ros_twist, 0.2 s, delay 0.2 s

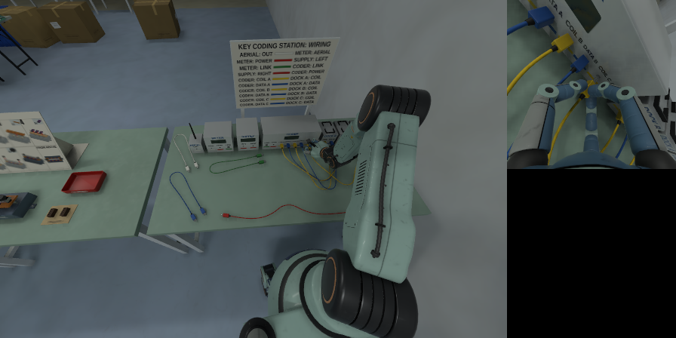R 595 -237 51, 81 1 -59, 19 -95 24, 6, tips 0 -16 145, 2 1 139, -13 7 145. Base. Head -11 56. Camera 39 196 767, 54 -11 -83, -19 -98 0

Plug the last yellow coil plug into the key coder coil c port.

twist: {linear: {x: 0.026, y: -0.001, z: 0.003}, angular: {x: 0.00, y: 0.00, z: 0.00}}
gripper: {position: 0.005}
thumb: {thumb_x: 0.000, thumb_y: 0.026, thumb_z: -0.014}
index: {index_x: -0.032, index_y: -0.016, index_z: -0.023}
middle: {middle_x: 0.031, middle_y: -0.016, middle_z: -0.030}
cmd_vel: {linear: {x: 0.000, y: 0.000}, angular: {z: 0.00}}
head: {pan: 0.00, tilt: 0.00}
